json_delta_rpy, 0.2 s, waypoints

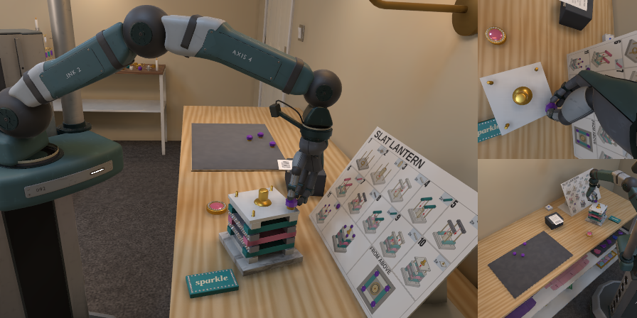R 569 324 157, 2 -60 -80, -3 80 -60, 14, tips 15 33 124, 21 61 125, 4 62 125. Base. Camera 918 -321 545, -57 72 -39, 77 63 5

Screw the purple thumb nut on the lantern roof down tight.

{"arm": {"position": {"x": 3.1, "y": -2.6, "z": -3.1}, "rotation": {"roll": 0.0, "pitch": 0.0, "yaw": -16.8}, "grip": 0.00, "thumb": {"thumb_x": 0.4, "thumb_y": 4.1, "thumb_z": -1.4}, "index": {"index_x": -0.3, "index_y": -3.9, "index_z": -1.8}, "middle": {"middle_x": 0.1, "middle_y": -2.5, "middle_z": -0.6}}, "base": {"forward": 0.3, "left": 0.0, "turn_left": 0.0}}
